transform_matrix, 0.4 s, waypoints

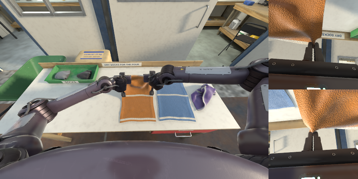R 602 -114 1000, 81 2 -58, -2 100 0, 2. L 591 76 999, 81 2 -58, -2 100 0, 4. Base. Head 0 54. Camera 131 0 1484, 58 0 -82, 0 -100 0
right matrix: -0.583 -0.018 0.812 0.602 -0.008 1.000 0.016 -0.114 -0.812 0.003 -0.584 1.000; gripper: 0.002
left matrix: -0.582 -0.017 0.813 0.591 -0.008 1.000 0.015 0.076 -0.813 0.002 -0.582 0.999; gripper: 0.004
base: 0.000 0.000 0.000
head: -0.001 0.949

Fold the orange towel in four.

right matrix: -0.536 -0.019 0.844 0.558 -0.011 1.000 0.016 -0.115 -0.844 -0.001 -0.536 1.001; gripper: 0.000
left matrix: -0.536 -0.016 0.844 0.548 -0.008 1.000 0.014 0.074 -0.844 0.001 -0.536 1.002
base: 0.000 0.000 -0.001
